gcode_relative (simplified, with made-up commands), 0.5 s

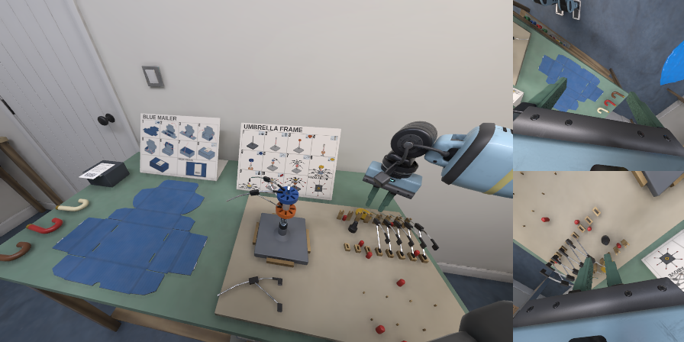R 457 -436 979, -1 1 -100, 80 60 0, 22. L 370 467 1292, 0 0 -100, 0 100 0, 110. Base. Head -12 36. Camera 187 -18 1355, 79 -17 -59, -21 -98 0

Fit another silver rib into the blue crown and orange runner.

T1 G91 G1 X-1.3 Y-46.1 Z-38.9 A-1.1 B-0.3 C28.5 S21.8
